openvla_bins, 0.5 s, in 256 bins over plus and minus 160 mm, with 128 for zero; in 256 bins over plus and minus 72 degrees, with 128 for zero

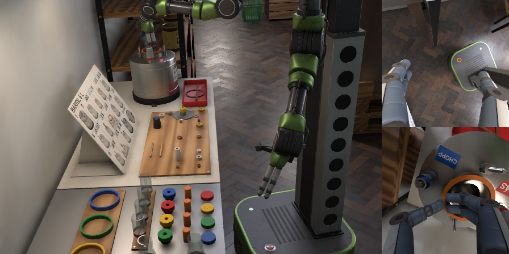R -200 -369 2085, 2 85 52, 50 44 -75, 1, tips 0 -9 129, 12 9 131, -12 8 131. L 259 169 1471, -20 74 65, 35 -56 75, 126, tips 0 75 145, 12 -74 147, -12 -74 147. Base. Camera 868, -6 -88 -47

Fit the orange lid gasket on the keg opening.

130 130 125 128 128 128 1 128 128 128 128 128 128 128 128 128 128 128 128 128 128 128 255 128 128 128 128 128 128 128 128 128 128 128 128
